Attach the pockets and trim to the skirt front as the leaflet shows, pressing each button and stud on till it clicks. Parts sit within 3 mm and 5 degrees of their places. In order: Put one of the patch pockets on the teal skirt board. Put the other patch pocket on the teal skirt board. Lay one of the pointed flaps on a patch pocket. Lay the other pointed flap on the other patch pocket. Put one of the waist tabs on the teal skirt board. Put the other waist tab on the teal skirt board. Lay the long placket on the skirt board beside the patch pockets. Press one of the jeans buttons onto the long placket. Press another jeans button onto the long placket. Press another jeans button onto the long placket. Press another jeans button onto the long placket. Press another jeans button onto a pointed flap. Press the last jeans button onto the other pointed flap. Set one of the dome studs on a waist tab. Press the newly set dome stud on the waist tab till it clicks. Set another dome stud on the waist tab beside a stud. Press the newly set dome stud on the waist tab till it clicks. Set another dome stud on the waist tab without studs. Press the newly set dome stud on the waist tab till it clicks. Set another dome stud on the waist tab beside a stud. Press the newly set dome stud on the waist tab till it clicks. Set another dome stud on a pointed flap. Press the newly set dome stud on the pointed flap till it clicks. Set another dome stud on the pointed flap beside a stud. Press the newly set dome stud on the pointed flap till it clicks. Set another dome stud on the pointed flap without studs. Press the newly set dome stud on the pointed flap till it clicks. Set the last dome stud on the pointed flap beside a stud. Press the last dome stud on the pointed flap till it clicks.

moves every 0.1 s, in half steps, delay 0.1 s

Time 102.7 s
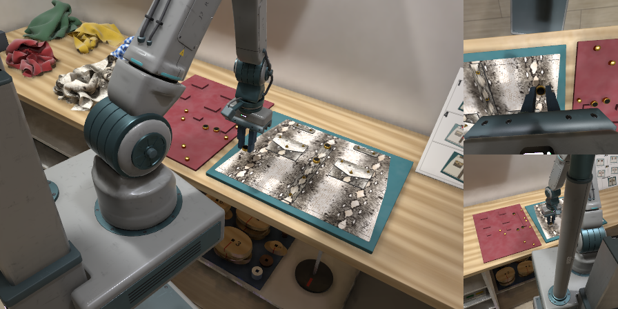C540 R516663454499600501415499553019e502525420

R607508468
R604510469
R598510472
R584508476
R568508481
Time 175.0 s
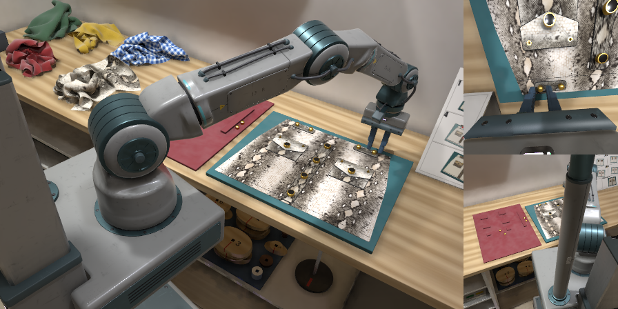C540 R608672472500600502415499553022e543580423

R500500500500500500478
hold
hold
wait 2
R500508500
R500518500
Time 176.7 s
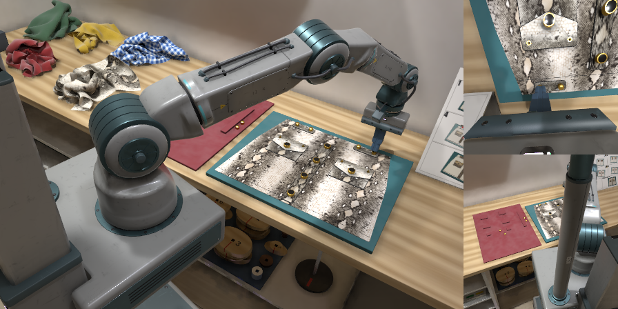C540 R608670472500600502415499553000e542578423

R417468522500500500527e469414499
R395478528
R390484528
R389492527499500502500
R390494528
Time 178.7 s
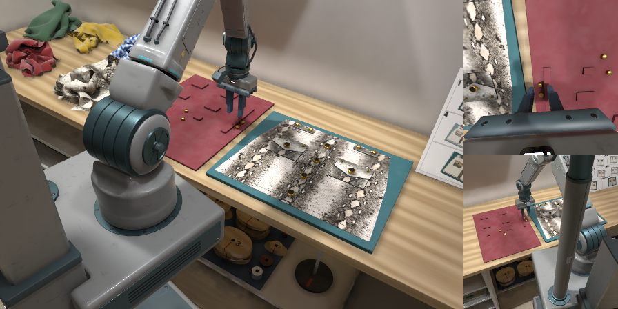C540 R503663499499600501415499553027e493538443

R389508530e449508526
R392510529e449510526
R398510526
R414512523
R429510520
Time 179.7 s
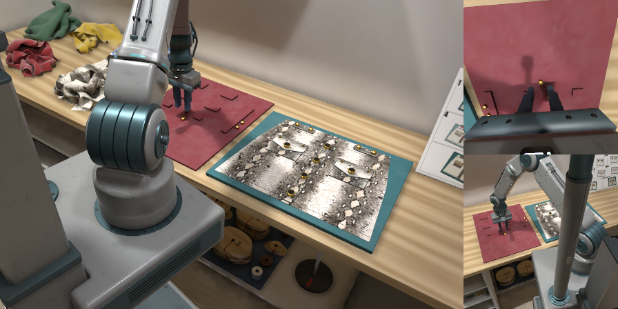C540 R464667509499600501415499553027e472541453

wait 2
R498516499
R498532499
R498542499
R500538500
R501530498
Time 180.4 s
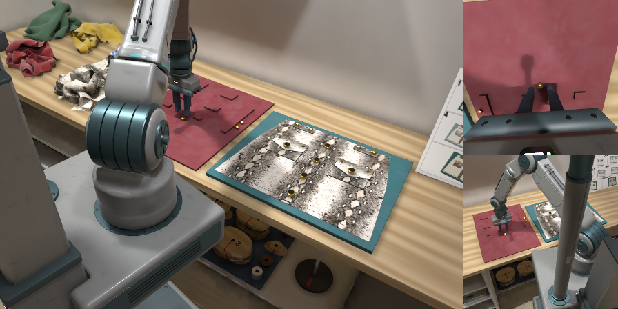C540 R464672509499600501415499553027e471544455

R500522500
R500512500
hold
hold
R503498499500502500473
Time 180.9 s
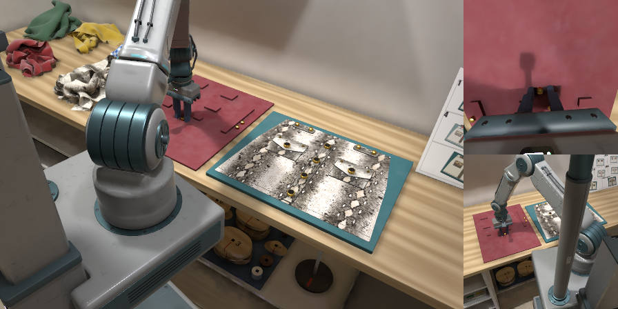C540 R464677509499600501415499553027e471548457

hold
R500500500
hold
hold
hold
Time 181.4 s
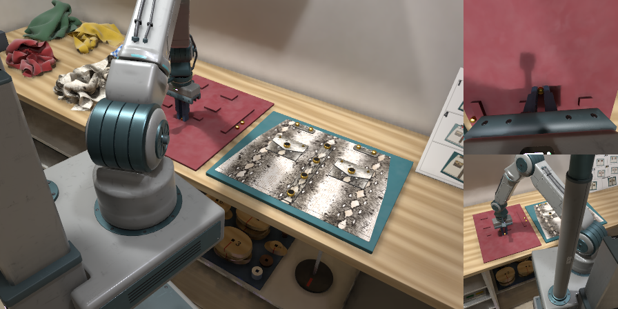C540 R464677509499600501416499554012e471548457

R505476498
R514452496
R544434488
R573440477
R599454471
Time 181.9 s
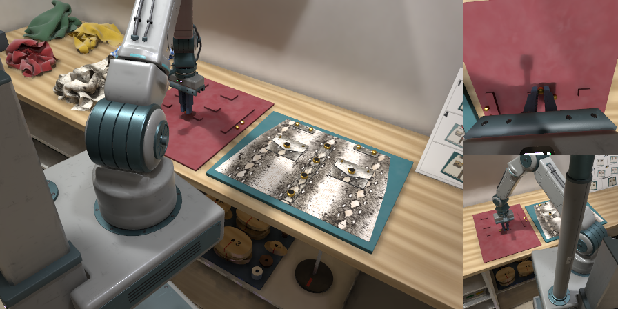C540 R470668508499600501416499554012e473542453

R608470467
R614484465
R614492465
R614498465
R615500466
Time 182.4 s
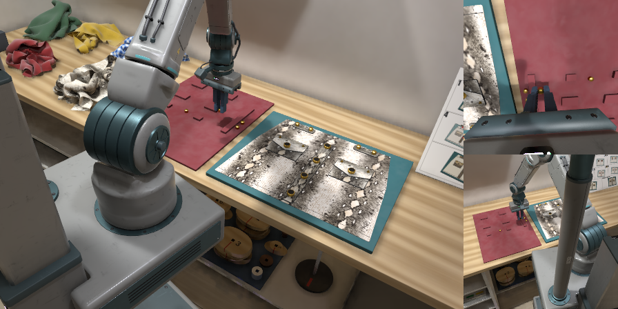C540 R497662500499600501416498553012e488536444

R616504464
R614506465
R611508466
R607510468
R594512472
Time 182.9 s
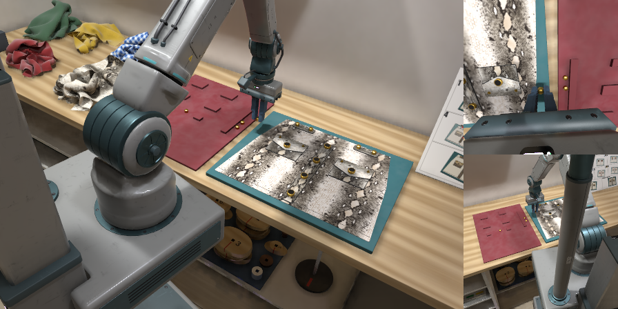C540 R526663491499600501416499554012e504538437

R576512479
R552508485
R533506491
R515502494
R504502497
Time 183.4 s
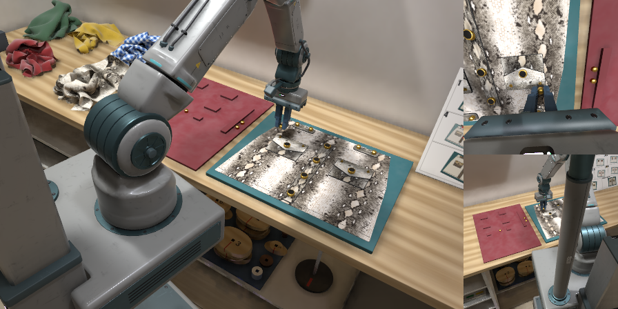C540 R541666487499600501416499554012e513543433

hold
hold
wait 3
R499516502
R497530501
R497536501
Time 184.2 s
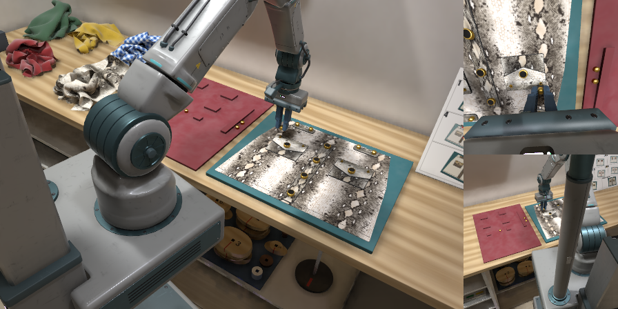C540 R541668487499600501416499554012e514543434

R500526500
R500520500
R500516500
R500510500
hold
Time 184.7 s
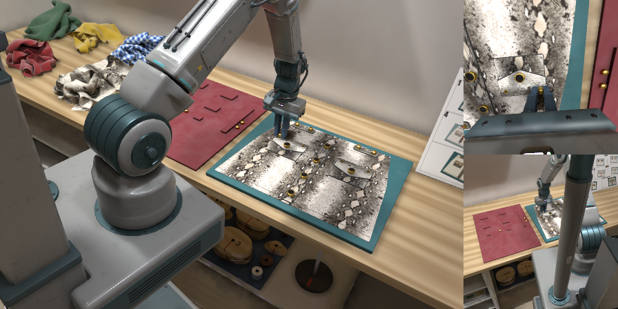C540 R541674487500600501416499554012e515547436

hold
hold
R500500500500500500510
R500500500500500500509
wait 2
R500494500
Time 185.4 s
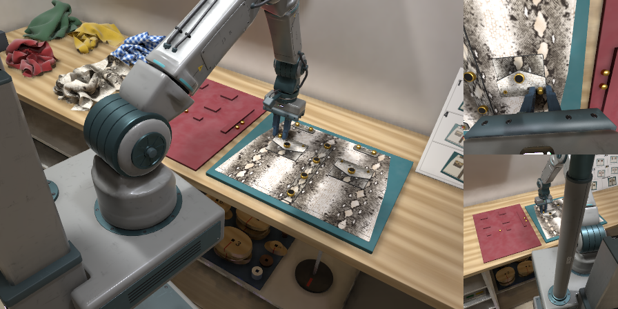C540 R541674487499600501416499554021e515548437

R500482500
R500480500
hold
R500496500
hold
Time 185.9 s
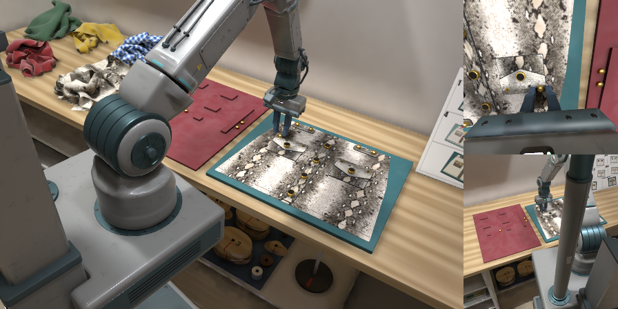C540 R540671487499600501416499554021e514546436

R500498500500500500479
hold
hold
hold
R500506500
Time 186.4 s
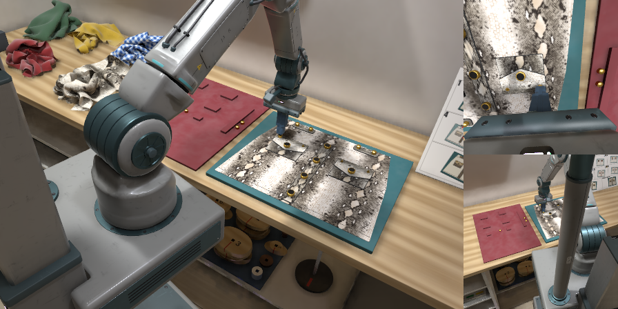C540 R540671487499600501416499554000e514546436

R500514500
R500520500
R501520498
R501522498
hold
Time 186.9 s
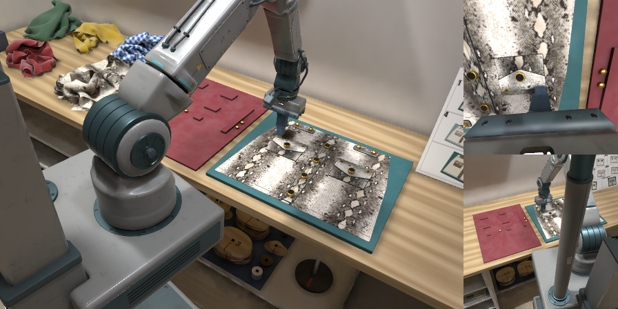C540 R541672487500600502416499554000e515547436

hold
R500504500
R500486500
R494464503e494478483
R479448509
R448452523
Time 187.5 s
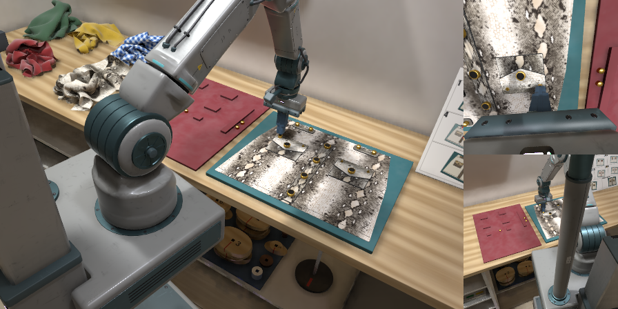C540 R540669488499600501416499554000e514545435

R417464538500500500527
R397478548
R392488549
R392496549
R392500549
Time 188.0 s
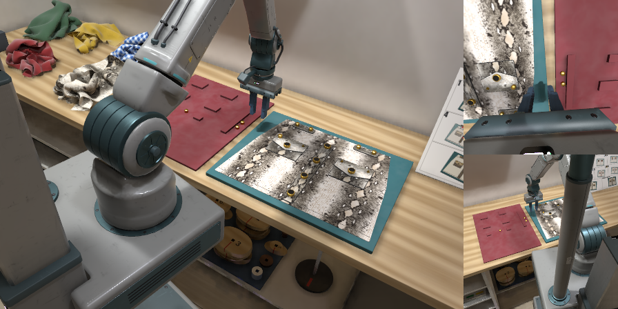C540 R520661496499600501416499554027e502539438

R392504549
R392506549
R392508549
R392510549
R395514549
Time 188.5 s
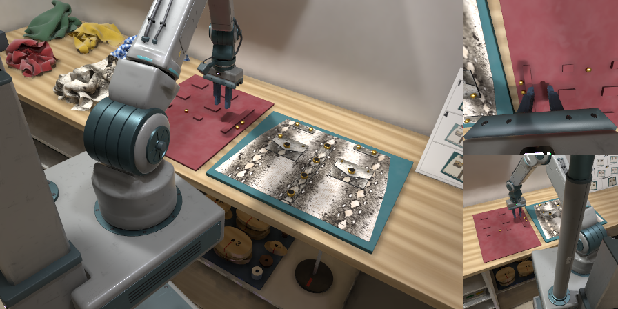C540 R493662509499600501416499554027e487540448

R399516544
R414516539
R431516533
R453514522
R470510513
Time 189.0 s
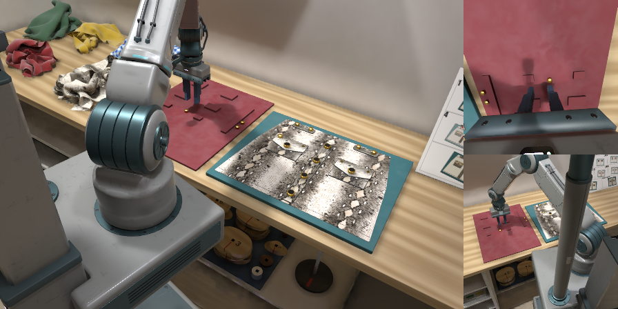C540 R470666519499600501416499554027e474546456

R487504507
hold
hold
hold
hold
R500516500
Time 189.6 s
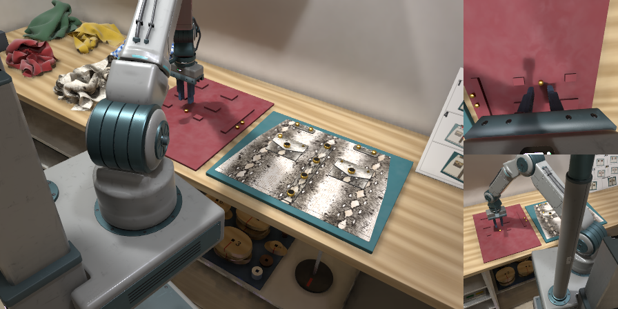C540 R466667521499600501416499554027e472548457

R500532500
R498542499500498500500
R499538502
R500530500
R500522500
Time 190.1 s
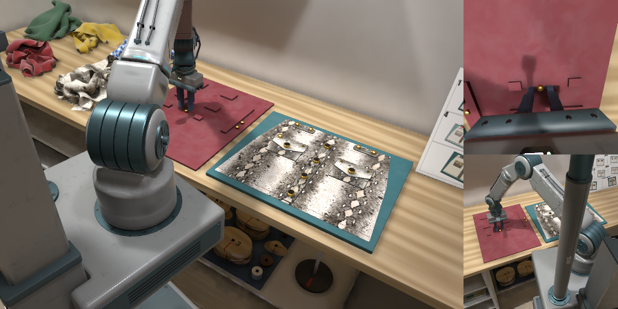C540 R466675521499600501415499553027e472552460

hold
hold
hold
R503500499500500500473
hold
hold
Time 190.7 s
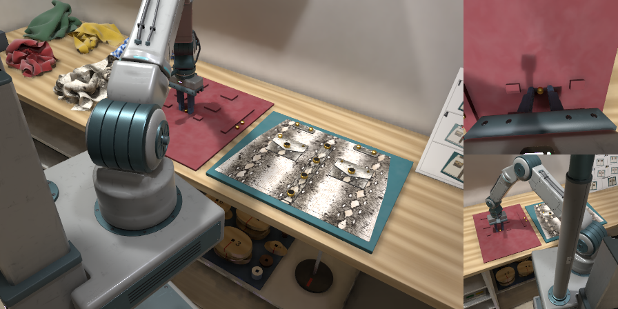C540 R465677521499600501415499553019e472554461

hold
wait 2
R504476497
R513454493
R540438481
R567444466
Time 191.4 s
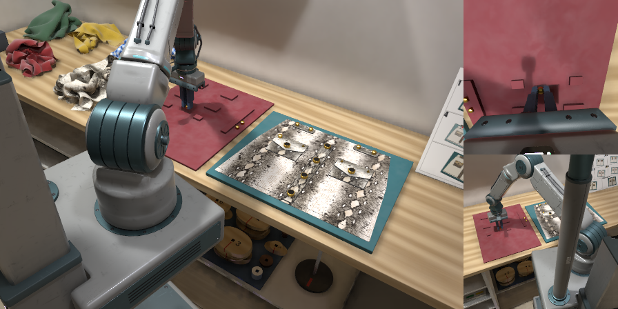C540 R467671520499600501415498553012e472551459

R591456457
R599470450e565466458
R603482448
R606488447
R605492449
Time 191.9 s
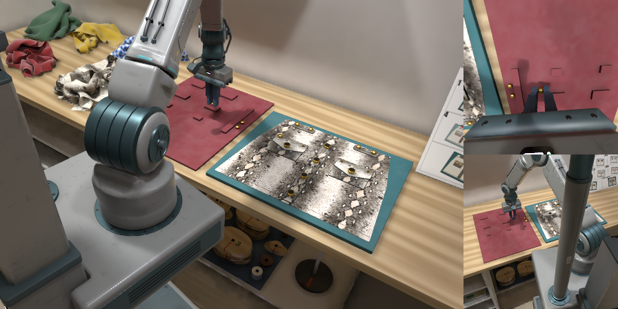C540 R491663509499600501415498553012e485541449

R605496449
R605498449500502500500
R606500447
R605502449
R605504449
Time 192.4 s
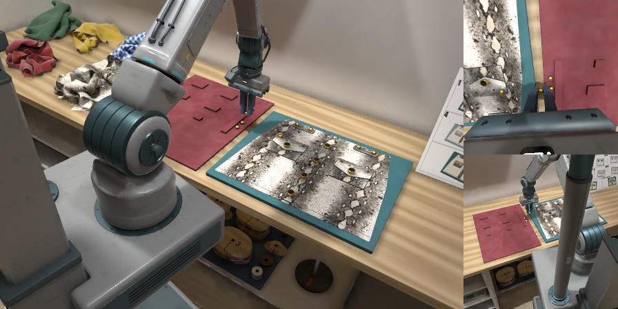C540 R517662496499600501416498554012e500538440

R605506449
R605508449
R602510449
R597510454
R583510459
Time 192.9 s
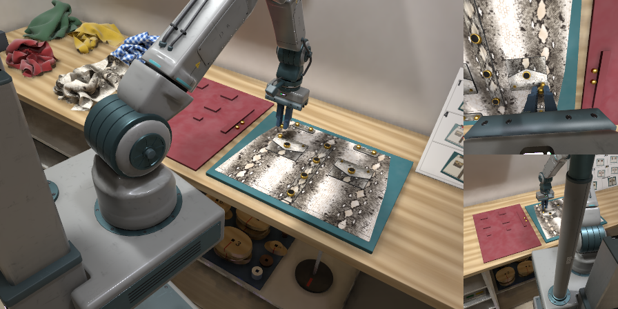C540 R543664484499600501416498554012e514541431

R567508466
R545506477
R529506484
R513504493
hold
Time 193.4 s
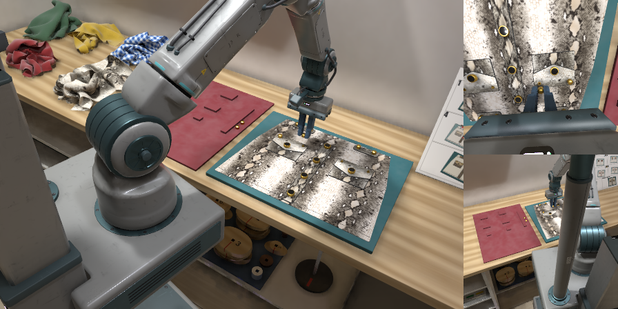C540 R557666477499600501416499554012e521544426

hold
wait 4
R500514500
R500530500
R501536498
R500528500
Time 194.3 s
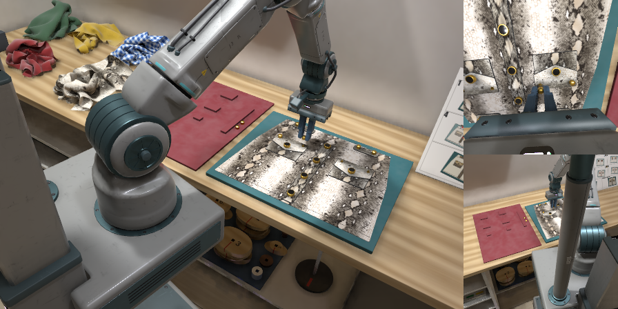C540 R557668477499600501416499554012e522546427

R500520500
R500516500
R500510500
hold
hold
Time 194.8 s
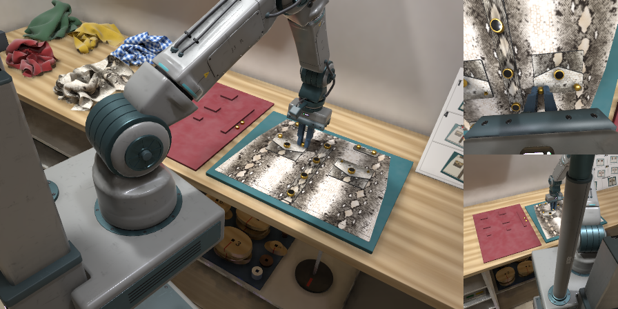C540 R557674477499600502416499554012e524549428

R500500500500498500510
R500500500500498500509
hold
hold
R500498500
R500488500
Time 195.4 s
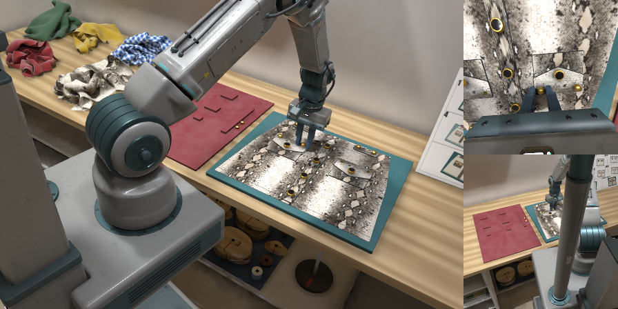C540 R557674477500600502415499553022e524549428

R500480500
R500482500
hold
hold
R500500500500500500479
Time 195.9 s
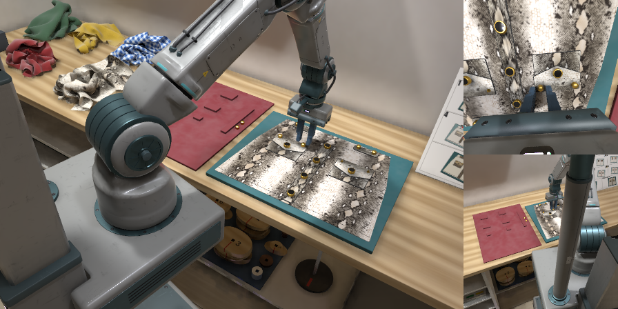C540 R557671477500600502415499553021e523547427

R500500500
hold
hold
R500502500
R500510500
R500518500
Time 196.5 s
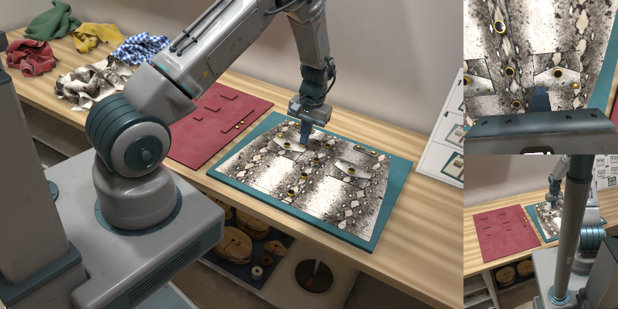C540 R557671477500600502415499553000e523548428

R500520500
R500522500
R500524500
hold
hold
R500504500
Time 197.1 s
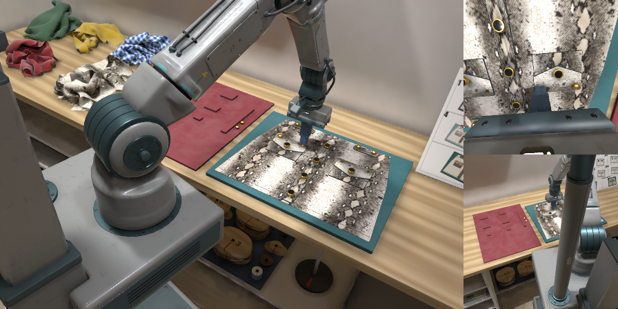C540 R557672477500600502415499553000e524549428

R498486499499502502500
R495466502499506502500
R488450505500514500500
R468452516500534500500
R447464525500554500500
